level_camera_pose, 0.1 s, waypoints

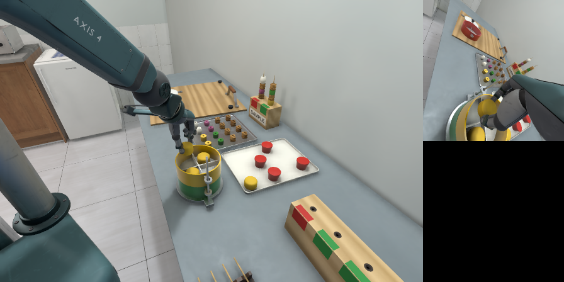R -83 379 512, 5 100 -8, 39 5 92, 20, tips 15 22 125, 15 71 125, 7 44 69. Base. Camera 1382, -1 58 81, 100 2 0
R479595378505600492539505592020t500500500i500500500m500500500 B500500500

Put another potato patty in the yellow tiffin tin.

R479600378505600493539505592006t500504499i500496499m500500501
